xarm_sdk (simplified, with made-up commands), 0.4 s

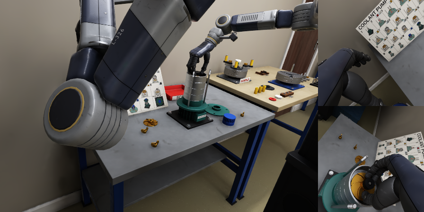R 523 -133 240, 0 -1 -100, 0 100 -1, 28, tips 16 26 124, 25 69 126, 6 68 125, -10 42 57, -22 41 52. L 382 328 337, 0 0 -100, -100 0 0, 96, tips 15 12 123, 21 -106 124, 4 -106 125, -13 -107 122, -28 -104 102. Base. Camera -222 424 491, 80 -40 -43, -41 -91 8
right.set_servo_cartesian([522.9, -133.2, 239.6, -179.6, 0.0, -180.0])
right.set_gripper_position(244)
right.move_thumb(15.5, 26.0, 123.7)
right.move_index(24.9, 68.7, 125.6)
right.move_middle(5.8, 68.5, 125.1)
right.move_ring(-9.7, 42.0, 56.9)
right.move_little(-21.9, 40.9, 51.7)
left.set_servo_cartesian([382.2, 328.1, 337.0, -179.8, 0.0, -90.2])
left.set_gripper_position(850)
left.move_thumb(15.0, 12.0, 123.1)
left.move_index(21.1, -105.7, 124.2)
left.move_middle(4.0, -106.2, 125.3)
left.move_ring(-12.6, -106.9, 121.5)
left.move_little(-28.2, -104.4, 102.2)
base.move(0.0, 0.0, 0.0)

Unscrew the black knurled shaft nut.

right.set_servo_cartesian([521.3, -131.0, 239.6, -180.0, 0.0, -214.4])
right.set_gripper_position(250)
right.move_thumb(15.4, 26.2, 123.7)
right.move_index(24.4, 69.0, 125.6)
right.move_middle(5.8, 68.9, 125.1)
right.move_ring(-9.7, 41.7, 61.1)
right.move_little(-21.9, 40.5, 55.6)
left.set_servo_cartesian([382.7, 329.1, 336.2, -179.8, -0.1, -90.2])
base.move(0.1, -0.1, 0.0)
